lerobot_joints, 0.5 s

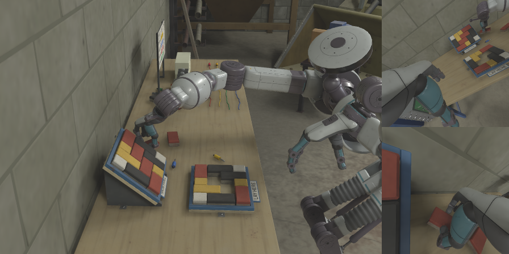R joints 134 4 -95 59 62 -98 100, 955 64 61, 1 -1 -100, 68 -73 1, 25, tips 25 26 135, 25 87 136, 8 55 79. L joints -34 73 118 114 99 -98 9, 415 624 290, 0 0 -100, -100 0 0, 119, tips 21 14 152, 30 -130 154, 6 -130 154. Torso joints 270. Base. Camera 791 1681 914, -1 -90 -43, -100 1 0
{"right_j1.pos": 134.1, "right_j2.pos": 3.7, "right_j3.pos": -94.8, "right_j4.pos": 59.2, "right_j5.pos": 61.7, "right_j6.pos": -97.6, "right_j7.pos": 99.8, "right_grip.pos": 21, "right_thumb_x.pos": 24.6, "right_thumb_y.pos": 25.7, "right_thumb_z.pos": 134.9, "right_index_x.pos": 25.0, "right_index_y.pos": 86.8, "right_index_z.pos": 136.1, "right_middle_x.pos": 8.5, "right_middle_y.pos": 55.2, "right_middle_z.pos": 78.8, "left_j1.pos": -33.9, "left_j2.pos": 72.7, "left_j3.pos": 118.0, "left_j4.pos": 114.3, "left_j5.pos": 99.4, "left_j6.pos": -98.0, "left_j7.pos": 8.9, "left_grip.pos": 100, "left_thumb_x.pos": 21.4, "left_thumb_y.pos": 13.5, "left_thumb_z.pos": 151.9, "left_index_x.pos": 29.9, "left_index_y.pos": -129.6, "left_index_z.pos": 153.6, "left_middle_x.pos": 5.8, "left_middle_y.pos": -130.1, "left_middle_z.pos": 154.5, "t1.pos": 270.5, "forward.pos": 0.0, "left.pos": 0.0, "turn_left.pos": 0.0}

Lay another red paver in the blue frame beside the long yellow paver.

{"right_j1.pos": 137.4, "right_j2.pos": 11.3, "right_j3.pos": -93.0, "right_j4.pos": 83.3, "right_j5.pos": 64.2, "right_j6.pos": -100.3, "right_j7.pos": 103.0, "right_grip.pos": 8, "right_thumb_x.pos": 25.0, "right_thumb_y.pos": 39.3, "right_thumb_z.pos": 129.9, "right_index_x.pos": 27.2, "right_index_y.pos": 72.7, "right_index_z.pos": 130.3, "right_middle_x.pos": 8.5, "right_middle_y.pos": 55.2, "right_middle_z.pos": 78.7, "left_j1.pos": -33.8, "left_j2.pos": 72.8, "left_j3.pos": 118.1, "left_j4.pos": 114.2, "left_j5.pos": 99.4, "left_j6.pos": -98.1, "left_j7.pos": 8.9, "left_grip.pos": 100, "left_thumb_x.pos": 21.4, "left_thumb_y.pos": 13.5, "left_thumb_z.pos": 151.9, "left_index_x.pos": 29.9, "left_index_y.pos": -129.6, "left_index_z.pos": 153.6, "left_middle_x.pos": 5.7, "left_middle_y.pos": -130.1, "left_middle_z.pos": 154.5, "t1.pos": 268.9, "forward.pos": -0.1, "left.pos": 0.1, "turn_left.pos": 0.0}
